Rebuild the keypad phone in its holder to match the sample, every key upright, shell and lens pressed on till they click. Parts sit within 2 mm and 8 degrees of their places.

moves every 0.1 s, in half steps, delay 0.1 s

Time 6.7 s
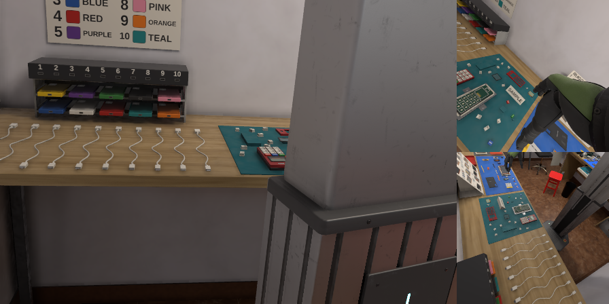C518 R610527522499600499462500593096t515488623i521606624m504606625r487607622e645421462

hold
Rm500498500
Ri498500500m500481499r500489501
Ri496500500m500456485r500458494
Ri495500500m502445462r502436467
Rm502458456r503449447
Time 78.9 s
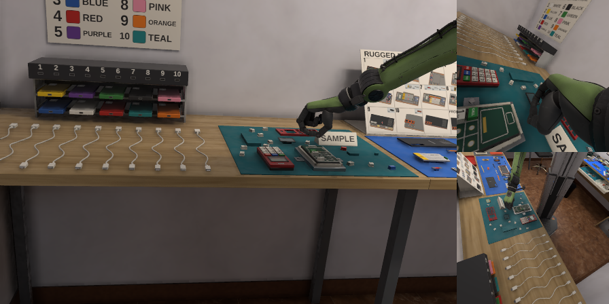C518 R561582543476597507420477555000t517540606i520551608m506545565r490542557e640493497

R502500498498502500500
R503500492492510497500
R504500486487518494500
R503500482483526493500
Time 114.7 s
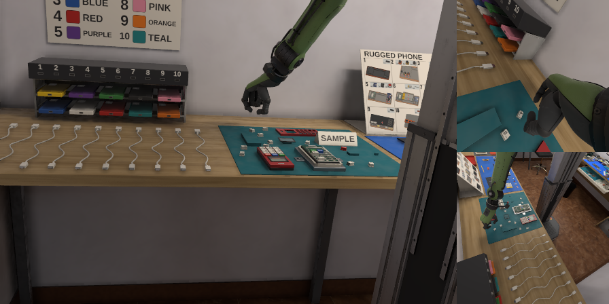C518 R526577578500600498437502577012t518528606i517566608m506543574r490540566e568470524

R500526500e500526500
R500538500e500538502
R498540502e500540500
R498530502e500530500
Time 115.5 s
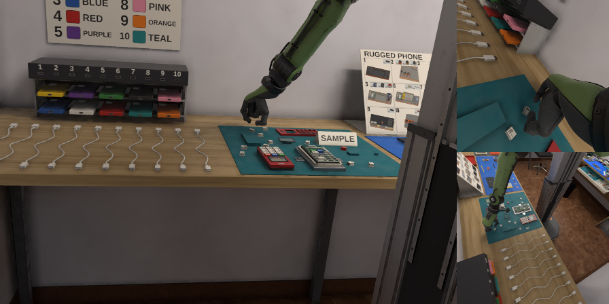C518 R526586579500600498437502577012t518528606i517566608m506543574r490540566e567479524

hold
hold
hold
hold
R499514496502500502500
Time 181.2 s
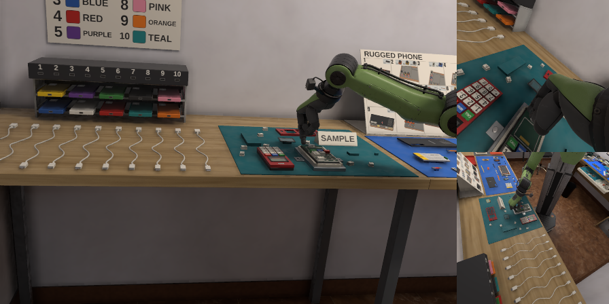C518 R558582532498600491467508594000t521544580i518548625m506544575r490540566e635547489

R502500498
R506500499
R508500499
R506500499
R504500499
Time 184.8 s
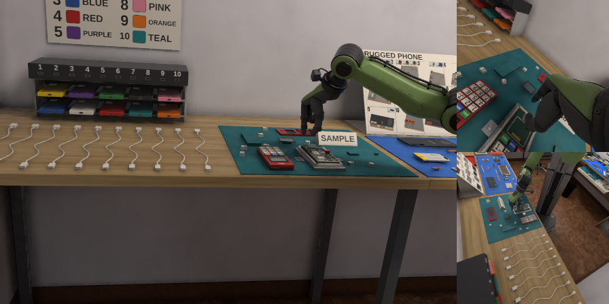C518 R561575532499600494467506594032t517517623i515585628m506544575r490540566e637546491

Rt500488498
Rt500495499
hold
Rt500501500i500499500
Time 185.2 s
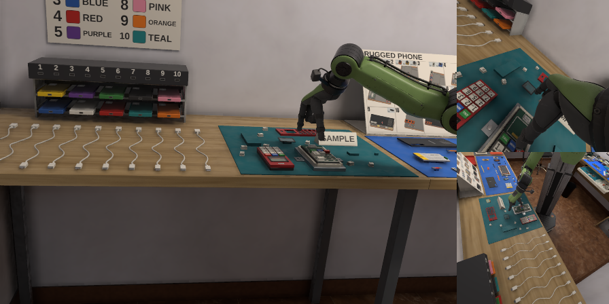C518 R561575532499600494467506594071t515488623i515604624m506544575r490540566e637546491

R507500509500506498500t500509501i500491501
R517502523499518496500t500512501i500488501
R523502534497528495500t500514500
R526504540497534495500t500512494
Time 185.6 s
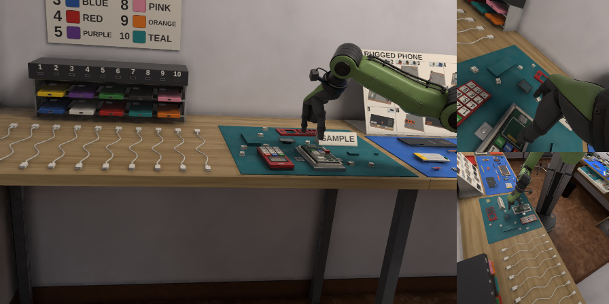C518 R563576535500600493476507597055t515498624i515592627m506544575r490540566e637545492

R528502545497536493500t500513487i500494490
R527500547499536494500t500511484i500491486
R527500547499536494500t500505491i501490483
R530504545501536494500t500503494i500497492
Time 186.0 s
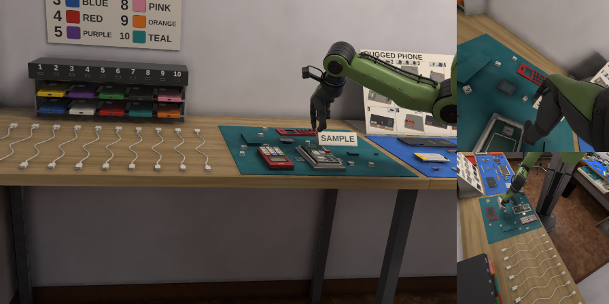C518 R569576544502600491502509600034t516514611i515582615m506544575r490540566e635542498

R532504543501536494500t500500499i500501500
R532504541501538494500t500504498i500498502m500500498r500500499
R530502543503538496500t500500499i500499499m500500499r500501500
R530504543503536496500t500502500i500497498r500500499
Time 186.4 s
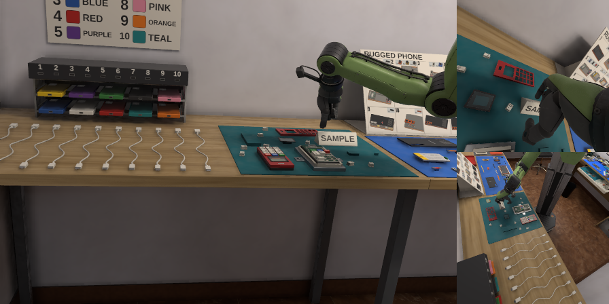C518 R575577553503599490530509595030t516516608i516579611m506544574r490540566e632539503

R530502543501536494500t500503500i500497498m500500497r500500497
R530502543501536494500r500500497
R530500541503536494500m500500497r500500497
R531500539503536494500t501502499i501498497m500500497r500500497
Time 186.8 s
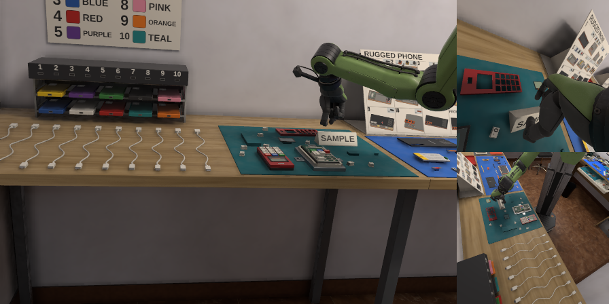C518 R581578562504599490555506583026t516519607i516576609m506544571r490540563e628536508

R531500539503536494500t500497499i500503498m500500504r500500504
R531502537503538494500t500496500i500503499
R531502537503538494500r500500504
R531502537503536496500
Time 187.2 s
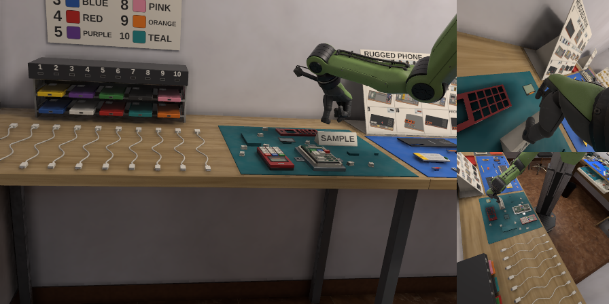C518 R587578570505599490576503565029t516517607i516578607m506544574r490540566e624532513

R531502535503536496500
R531502533503536496500
R531502533505536497500
R531500535506536499500
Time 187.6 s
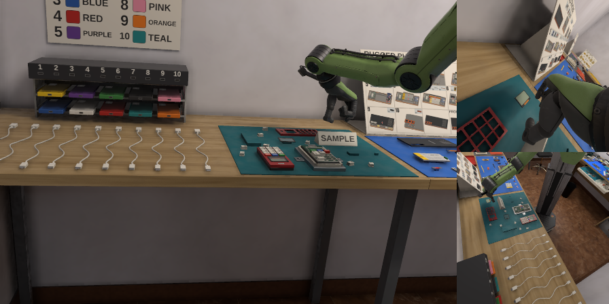C518 R593579577505599490591500541030t516516607i516578607m506544574r490540566e618527518

R527500534506534501500
R524500530506530501500
R517500519506520501500
R509500507
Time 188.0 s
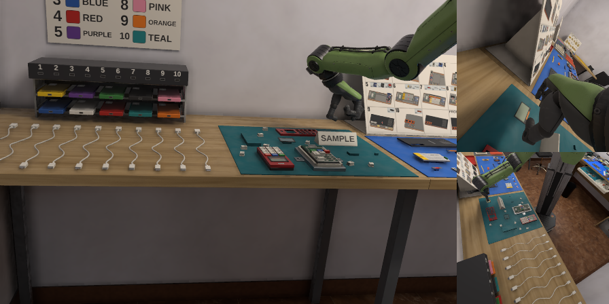C518 R598580584502600493598499519030t516516607i516578607m506544574r490540566e613521522

hold
hold
hold
hold
hold
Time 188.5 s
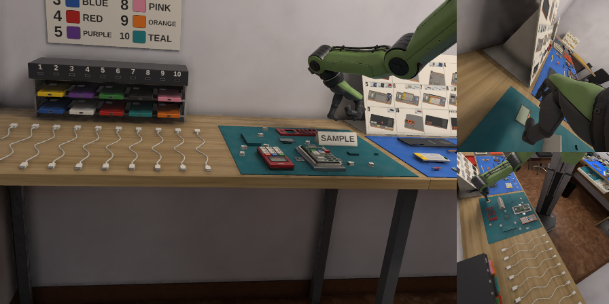C518 R599580585502600494599499517030t516516607i516578607m506544574r490540566e613520523

R500510500e500510500
R500526500e500526500
R498536500e500536500
R498530500e500532500
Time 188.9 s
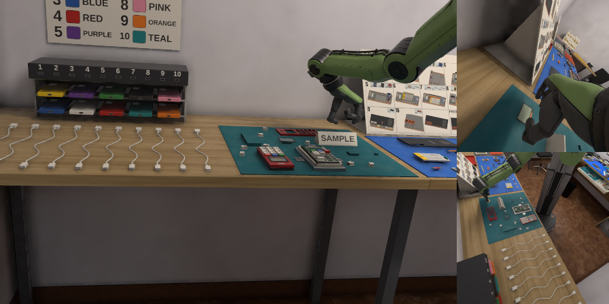C518 R599583585502600494598499517030t516516607i516578607m506544574r490540566e613522523

R498516500e500518500
hold
hold
hold
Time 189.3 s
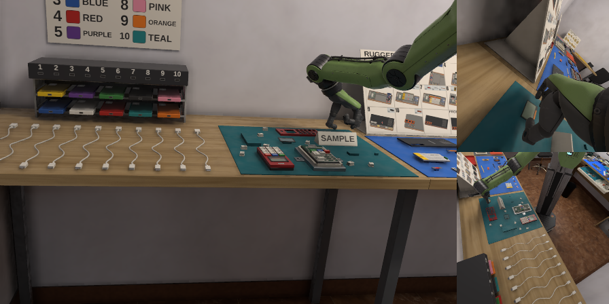C518 R599586585502600494598499517030t516516607i516578607m506544574r490540566e612527523

R500500500
hold
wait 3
R505514497500506500500
R509526495500510500500
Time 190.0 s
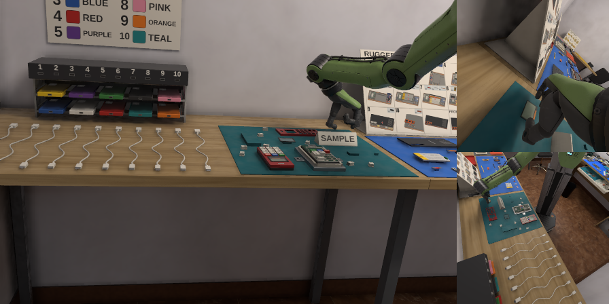C518 R599587585502600494599499517030t516516607i516578607m506544574r490540566e612527523

R507524497500508500500
R502514500
R500508500
R500504500500500500500
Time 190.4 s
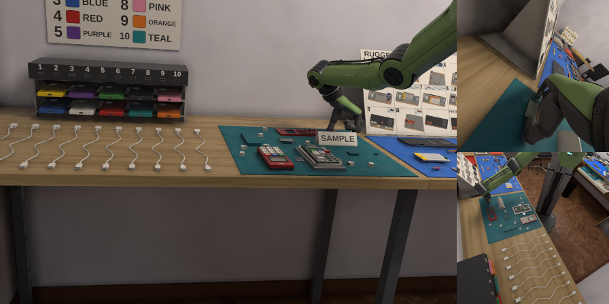C518 R600591584502600494599499512030t516516607i516578607m506544574r490540566e611526523

hold
hold
Rt501504499i501495500
hold
Rt501504499i500495500
